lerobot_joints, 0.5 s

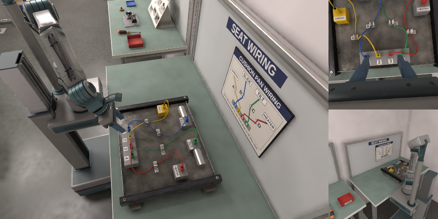R joints 56 3 -15 116 30 55 -84, 277 -367 257, 42 -2 -91, -6 -100 0, 60. Torso joints 522. Base. Camera 324 -874 918, 17 62 -77, 96 -27 0
{"j1.pos": 56.2, "j2.pos": 3.4, "j3.pos": -15.4, "j4.pos": 116.3, "j5.pos": 29.5, "j6.pos": 54.6, "j7.pos": -84.0, "grip.pos": 54, "t1.pos": 522.3, "forward.pos": 0.0, "left.pos": 0.0, "turn_left.pos": 0.0}

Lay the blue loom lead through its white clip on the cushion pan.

{"done": true}
